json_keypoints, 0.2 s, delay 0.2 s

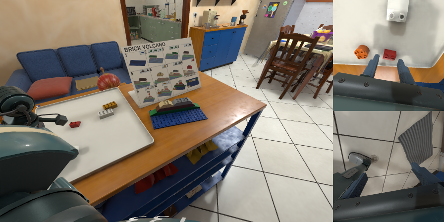R 6 -339 481, -43 0 -90, -69 -64 33, 110. L 110 535 902, -21 16 -96, -65 -76 1, 46. Base. Head 30 39. Camera 103 43 1292, 67 39 -63, 50 -86 0
{"right": {"points": [57.8, -338.6, 589.3, 50.7, -297.0, 459.5, -39.0, -380.6, 502.7]}, "left": {"points": [135.0, 515.5, 1017.7, 89.0, 510.2, 902.2, 131.5, 560.2, 901.6]}, "base": [0.0, 0.0, 0.000], "head": [0.527, 0.676]}

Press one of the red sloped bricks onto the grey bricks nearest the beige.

{"right": {"points": [57.7, -338.8, 589.4, 50.5, -297.1, 459.6, -39.2, -380.7, 502.8]}, "left": {"points": [134.7, 515.8, 1001.3, 88.8, 510.7, 885.8, 131.4, 560.7, 885.4]}, "base": [-0.1, 0.1, 0.000]}
